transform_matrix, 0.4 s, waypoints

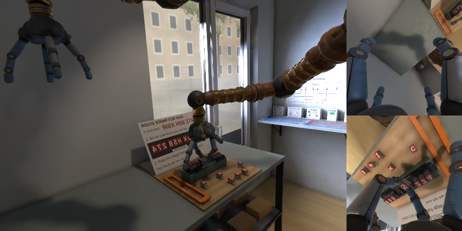R 610 -205 121, 0 -13 -99, 100 6 -1, 24, tips 0 -22 179, 140 0 162, 0 21 179, -143 0 161. L 763 340 534, 0 0 -100, 0 -100 0, 195, tips 0 110 179, 110 0 179, 0 -110 179, -110 0 179. Base. Camera 43 412 483, 78 -60 -18, -62 -78 -8
right matrix: -0.056 0.998 -0.002 0.610 0.989 0.056 -0.134 -0.205 -0.134 -0.009 -0.991 0.121; gripper: 0.024; thumb: 0.000 -0.022 0.179; index: 0.140 0.000 0.162; middle: 0.000 0.021 0.179; ring: -0.143 0.000 0.161
left matrix: 1.000 0.000 -0.002 0.763 0.000 -1.000 0.001 0.340 -0.002 -0.001 -1.000 0.534; gripper: 0.195; thumb: 0.000 0.110 0.179; index: 0.110 0.000 0.179; middle: 0.000 -0.110 0.179; ring: -0.110 0.000 0.179
base: 0.000 0.000 0.000

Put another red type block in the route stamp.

right matrix: 0.196 0.980 -0.029 0.648 0.970 -0.198 -0.139 -0.231 -0.142 -0.001 -0.990 0.113; gripper: 0.009; thumb: 0.000 -0.021 0.178; middle: 0.000 0.020 0.178; ring: -0.143 0.000 0.160
left matrix: 1.000 0.000 -0.003 0.763 0.000 -1.000 0.001 0.340 -0.003 -0.001 -1.000 0.534
